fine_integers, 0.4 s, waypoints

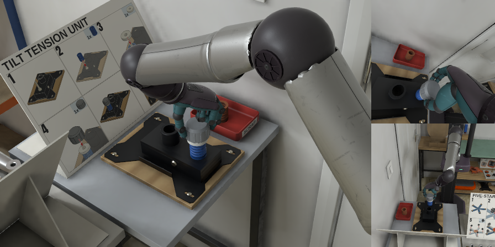R 604 -145 133, 0 0 -100, -32 -95 0, 50, tips 15 13 124, 24 78 126, 6 78 126, -10 43 55, -22 42 50. Camera 52 450 819, 54 -55 -64, -74 -67 -6
60393,-14495,13330,30972,-5167,41,4983,1497,1301,12442,2400,7815,12553,597,7754,12575,-999,4331,5544,-2179,4190,5045

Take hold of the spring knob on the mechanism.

60470,-14530,13403,30674,6663,34,6140,1498,881,12441,2399,8422,12555,601,8455,12574,-994,4088,6279,-2085,3971,5674
